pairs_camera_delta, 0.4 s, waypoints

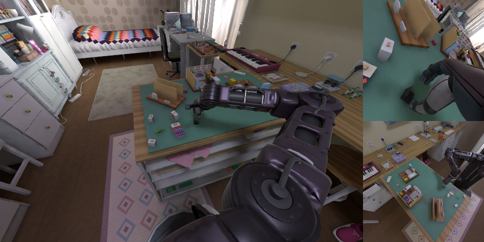R 75 -29 591, 1 70 72, -13 -71 69, 40, tips 13 13 105, 20 66 105, 5 66 105, -8 34 55, -18 33 50. Base. Head -38 46. Camera 468, 0 -69 -72

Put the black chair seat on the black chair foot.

position x=-1 y=+31 z=+31 rotation rx=+2.0 ry=-0.2 rz=+0.2 grip=+1 thumb thumb_x=+0 thumb_y=+0 thumb_z=+0 index index_x=+0 index_y=+0 index_z=+0 middle middle_x=+0 middle_y=+0 middle_z=+0 little little_x=+0 little_y=+0 little_z=+0 | base forward=+0 left=+0 turn_left=+0.0
